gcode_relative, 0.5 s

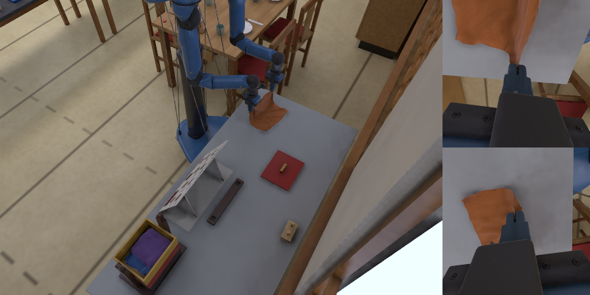R 381 -77 118, 2 4 -100, -100 9 -1, 2. L 404 141 121, 1 -6 -100, -100 9 -2, 2. Base. Camera 957 -1233 1531, -33 48 -82, 83 56 0

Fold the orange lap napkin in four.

T1 G91 G1 X8.6 Y-0.7 Z5.3 A0.0 B1.1 C0.0 S0.0
T2 G91 G1 X8.2 Y-0.7 Z4.9 A0.0 B0.7 C0.0 S0.0
